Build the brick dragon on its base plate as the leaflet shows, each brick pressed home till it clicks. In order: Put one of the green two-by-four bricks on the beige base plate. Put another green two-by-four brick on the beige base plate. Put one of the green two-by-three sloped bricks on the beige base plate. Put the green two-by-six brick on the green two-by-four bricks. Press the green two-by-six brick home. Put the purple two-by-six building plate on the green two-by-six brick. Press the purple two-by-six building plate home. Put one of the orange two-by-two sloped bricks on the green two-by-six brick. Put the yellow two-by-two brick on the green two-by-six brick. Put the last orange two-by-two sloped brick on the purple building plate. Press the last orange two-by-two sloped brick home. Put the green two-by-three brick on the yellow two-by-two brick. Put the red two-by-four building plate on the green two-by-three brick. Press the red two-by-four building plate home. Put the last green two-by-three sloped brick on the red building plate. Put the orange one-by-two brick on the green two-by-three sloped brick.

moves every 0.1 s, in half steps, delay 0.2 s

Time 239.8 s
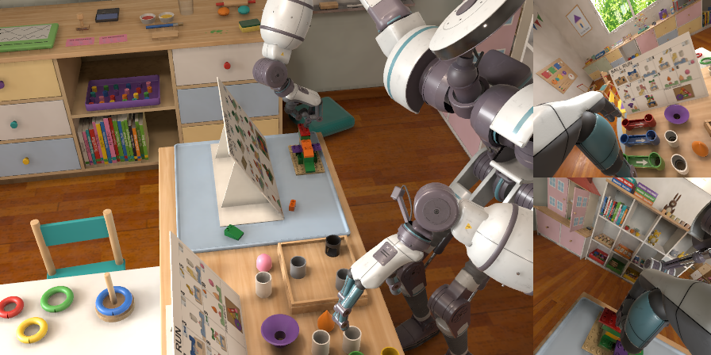C539 R525781668501600506599499513000t532557603i525564655m508554597e538635703 L546744451500600500586500552119t522514652i530370654m506370654e673719426

R496508484489498500500
R497512493494500500500t499501499i500499500
R499518498
R500520500
R500522500
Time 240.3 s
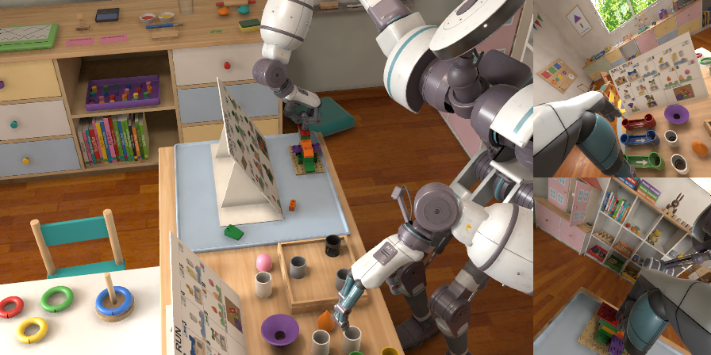C539 R524782665500600500599500514000t530554600i526560654m508555593e539637706 L546744451500600500586500552119t522514652i530370654m506370654e673719426

R498528501
R496530501i499503501
hold
R494524500i499505502
R492514501i499507502
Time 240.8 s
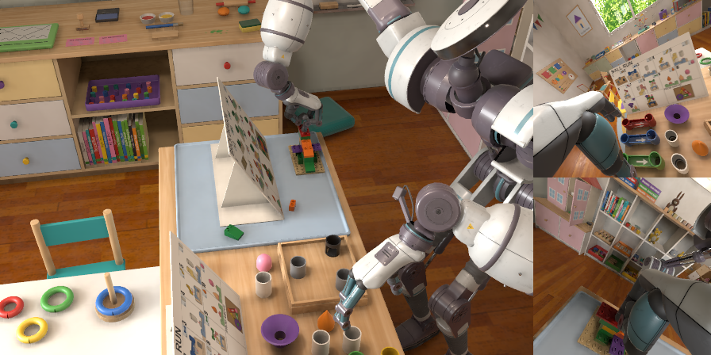C539 R525784665500600501599500513000t530553600i526556652m508555593e537638706 L546744451500600500586500552119t522514652i530370654m506370654e673719426

R494506500
R498496501i499506502
R500492500i499506502
hold
hold
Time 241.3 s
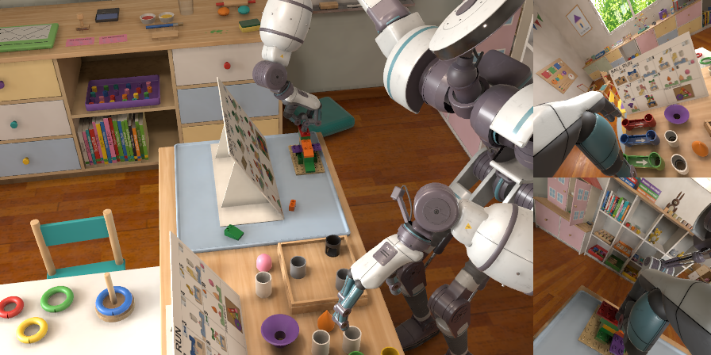C539 R524783665500600500599500513000t530554600i526560654m508555593e538638706 L546744451500600500585500552119t522514652i530370654m506370654e673719426

Ri499500500
Ri500499500
R500492500500498500500i500497499
R499480498500492500500i501497499
R500468494498488501500
R500462489497486499500i500499500
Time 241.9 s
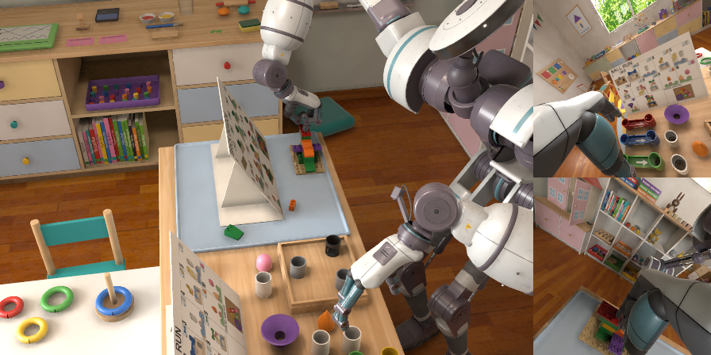C539 R524782665500600500599500514000t530555600i525562654m508555593e539637706 L546744451500600500586500552119t522514652i530370654m506370654e673719426

R499468492499488498500i500499500
R499484496
hold
hold
R500502500
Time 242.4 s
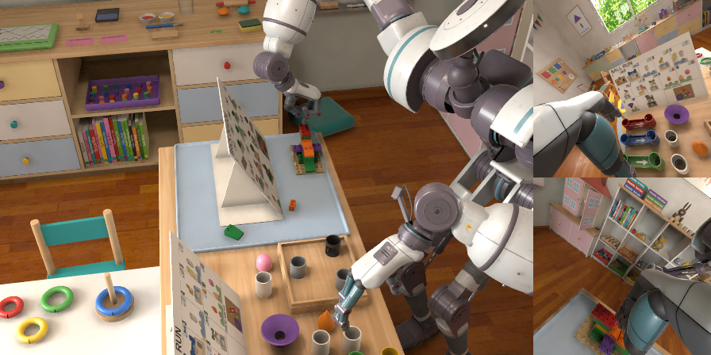C539 R524774664500600499597500524000t530555600i526560654m508555593e543633705 L546744451500600500585500552119t522514652i530370654m506370654e673719426

hold
Ri500501500
Rt500500509i499510503
Rt497491533i496533505
Rt494463551i496553502
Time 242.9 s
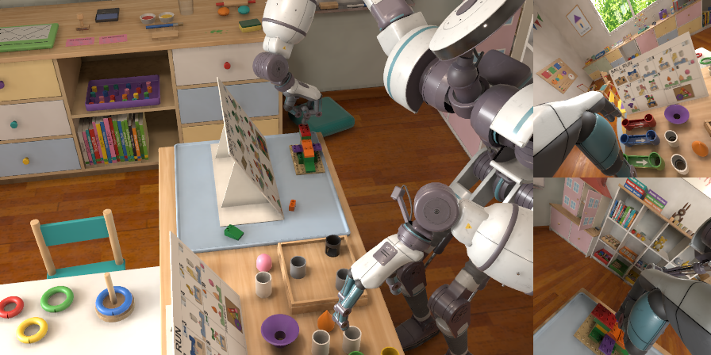C539 R524774664500600499597500523000t530555600i526560654m508555593e543633705 L546744451500600500586500552119t522514652i530370654m506370654e673719426

Rt493441542i497550498
Rt495442519i499541494
Rt498465502
Ri500513496
Rt500494499
